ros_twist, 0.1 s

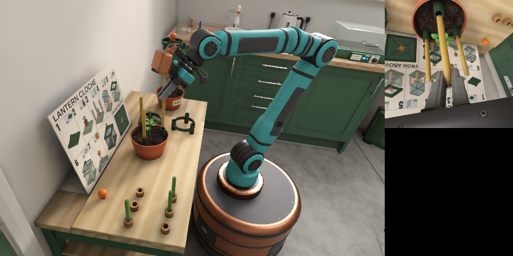R 461 257 262, 53 34 -77, -54 84 0, 10. Camera 282 994 675, 7 -81 -58, -98 -15 10

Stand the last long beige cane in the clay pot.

twist: {linear: {x: -0.004, y: 0.007, z: -0.020}, angular: {x: 0.00, y: 0.00, z: 0.00}}
gripper: {position: 0.000}
